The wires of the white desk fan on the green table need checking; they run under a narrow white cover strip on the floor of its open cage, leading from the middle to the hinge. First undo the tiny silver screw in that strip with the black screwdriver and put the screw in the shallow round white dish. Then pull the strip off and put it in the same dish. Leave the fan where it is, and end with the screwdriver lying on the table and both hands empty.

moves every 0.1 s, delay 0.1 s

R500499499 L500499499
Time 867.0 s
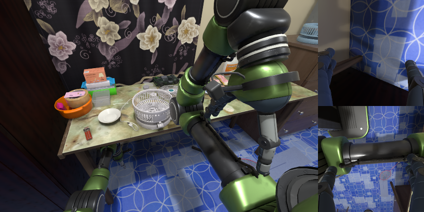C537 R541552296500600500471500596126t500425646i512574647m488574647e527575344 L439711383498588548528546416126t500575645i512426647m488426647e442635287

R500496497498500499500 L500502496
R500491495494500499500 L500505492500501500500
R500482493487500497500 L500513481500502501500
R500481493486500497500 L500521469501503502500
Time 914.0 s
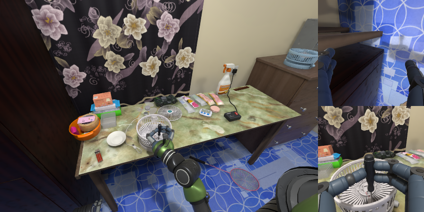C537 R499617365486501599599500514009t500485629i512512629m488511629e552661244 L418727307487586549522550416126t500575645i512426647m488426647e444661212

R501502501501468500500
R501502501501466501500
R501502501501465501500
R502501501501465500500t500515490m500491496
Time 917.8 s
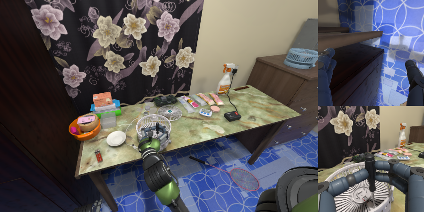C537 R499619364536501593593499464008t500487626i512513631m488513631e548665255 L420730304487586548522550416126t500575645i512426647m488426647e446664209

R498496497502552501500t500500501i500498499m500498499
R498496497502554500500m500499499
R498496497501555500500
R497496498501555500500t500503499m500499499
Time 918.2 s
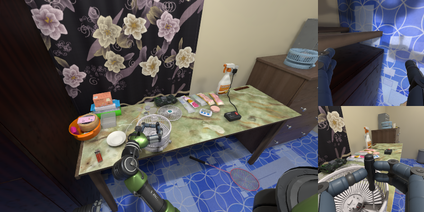C537 R497616366579500561561499421010t500485628i512513630m488512630e525658273 L418727306487587548522550416126t500575645i512426647m488426647e445661212

R498497499501554501500
R498497500501550501500m500498499
R499498501500545501500i500498499
R500498501500535500500
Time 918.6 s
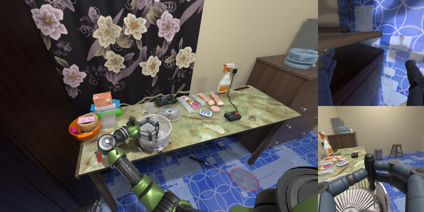C537 R500617363600500506506500400010t500486628i512513630m488513630e508647290 L421729304487587548523550417126t500575645i512426647m488426647e448662210

R500499501500525500500
R501499500500515500500
hold
R501499499
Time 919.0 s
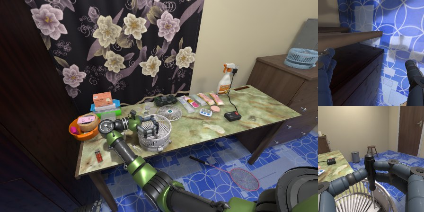C537 R499617362596500473473500404009t500486628i512513630m488513630e502636302 L421729304487586548523550417126t500575645i512426647m488426647e448662209

hold
hold
R505500497500500501500
R508500495
R508501495
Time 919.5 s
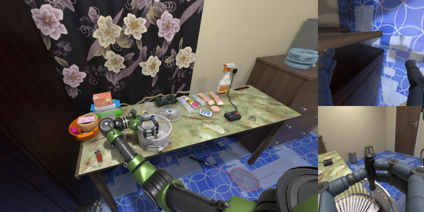C537 R499617362595500470470500405009t500486628i512513630m488513630e501635303 L421729304487586548523550417126t500575645i512426647m488426647e448662209

R505502497
R502502498
R501503499
R501504499
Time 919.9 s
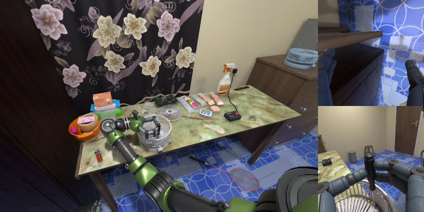C537 R501618361595500470470500405009t500486628i512513630m488513630e503637302 L421729304487586548523550417126t500575645i512426647m488426647e448662209

R501504499500499500500
R501503499500495500500
R501502499500489500500
R501501498500481500500
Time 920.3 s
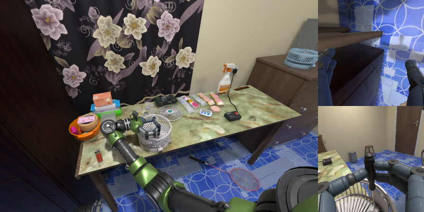C537 R501619361596500472472500404009t500486628i512513630m488513630e503638301 L421729304487586548523550417126t500575645i512426647m488426647e448662209

R501501498500474500500t500503498i500497499m500497499
R501500497500469500500t500504498
R502499497500467500500i500496499m500496499
R502499497500466500500t500504498
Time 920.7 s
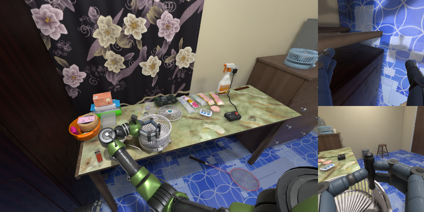C537 R501619361600501496496500400008t500487628i512512630m488512630e507645292 L421729304487587548523550417126t500575645i512426647m488426647e448662209

R502500498500466500500t500505498i500495498m500495498
R502500498501466500500
R502500498501466500500t500506497i500494497m500494497
R503499498501466499500
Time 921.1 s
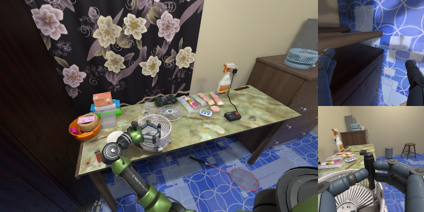C537 R502619362594501534534500406007t500487628i512512631m488512631e518655280 L421729304487586548523550417126t500575645i512426647m488426647e448662210

R503499498500466499500
R503500498500466499500t500507496i500493496m500493496
R503500498500466500500
R503500498501466500500t500508496i500492495m500492496
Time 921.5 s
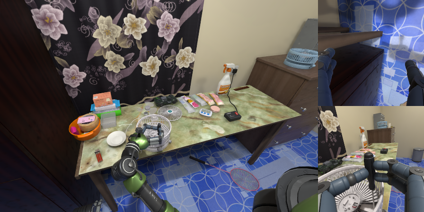C537 R502619363575501566566500425007t500487628i512512631m488512631e533661268 L421729304487586548523550417126t500575645i512426647m488426647e448662210

R503500498501467500500
R503500499500468500500t500508496i500491495m500491495
R502500499500469500500
R502500499500471500500t500509495i500490494m500490494
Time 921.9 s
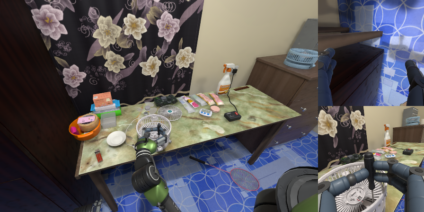C537 R499618365546500589589500454006t500488627i512512631m488512631e545662259 L418727306487586548522550416126t500575645i512426647m488426647e445661212

R503500499501474500500
R503500499501477500500
R503500500501479500500t500510495i500489493m500489493
R502500500500480500500
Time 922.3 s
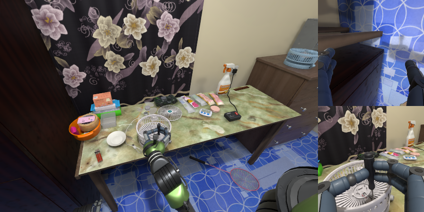C537 R500621362517500599599500483006t500488627i512512631m488511631e555665246 L420731304487586548522550416126t500575645i512426647m488426647e446664209

R502500500500481500500t500511494i500488492m500488492
R501500500500479500500
R501500500500477500500
R501500501500474500500t500512493i500486491m500487491
